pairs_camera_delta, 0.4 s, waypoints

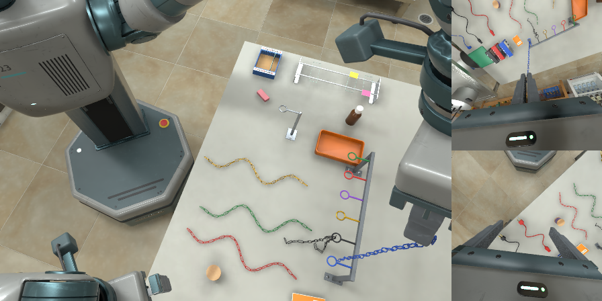R -176 272 558, 0 40 92, 94 -32 14, 128. L 205 80 318, 25 65 72, 61 -68 40, 5. Camera 797, -1 -40 -92

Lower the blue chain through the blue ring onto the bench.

R: position x=+0 y=+0 z=+0 rotation rx=+0.0 ry=+0.1 rz=+0.0 | L: position x=+0 y=+0 z=+1 grip=-5
